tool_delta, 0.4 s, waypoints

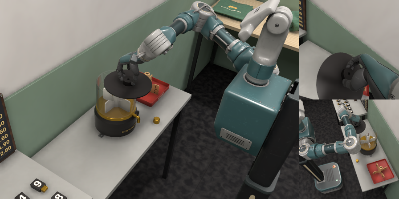R -12 704 962, 2 100 -1, -80 2 60, 33, tips 15 22 124, 24 70 125, 5 71 125, -10 42 56, -22 42 51. Base. Camera 1054, 6 64 77, 99 -10 0

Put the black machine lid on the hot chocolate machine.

R441603510500500500486t502527492i498487497m500486495r500500500l500500500 B500500500
